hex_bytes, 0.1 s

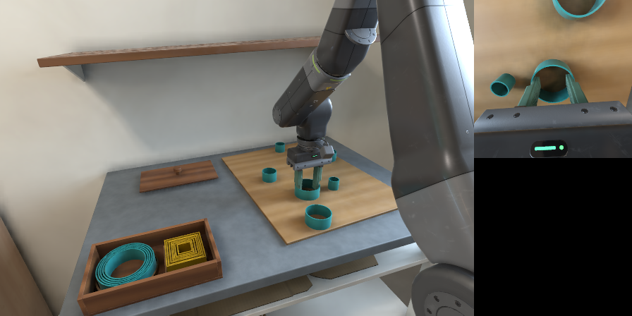R 178 405 650, 0 100 0, -96 0 -29, 44. Base. Camera 437, -2 42 91, 100 5 0

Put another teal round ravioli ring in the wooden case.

8048067D680080080093E800800800
